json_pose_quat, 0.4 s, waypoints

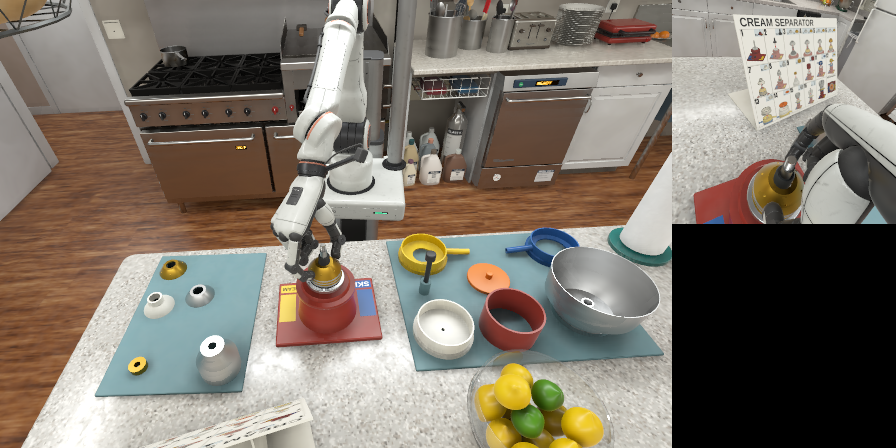R 611 -27 1080, 16 31 -94, 81 -58 -5, 36, tips 24 27 163, 22 105 163, 9 64 89, -15 61 80, -31 59 72. Base. Camera 1152 64 1653, -76 -9 -64, -9 100 -3
{"arm": {"position": [0.611, -0.027, 1.080], "rotation": [0.103, -0.877, -0.447, -0.144], "gripper": 0.036, "thumb": [0.024, 0.027, 0.163], "index": [0.022, 0.105, 0.163], "middle": [0.009, 0.064, 0.089], "ring": [-0.015, 0.061, 0.080], "little": [-0.031, 0.059, 0.072]}, "base": [0.000, 0.000, 0.000]}

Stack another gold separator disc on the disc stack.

{"arm": {"position": [0.611, -0.027, 1.078], "gripper": 0.040, "thumb": [0.023, 0.025, 0.169], "index": [0.022, 0.108, 0.170], "middle": [0.009, 0.064, 0.090], "ring": [-0.015, 0.061, 0.081]}}
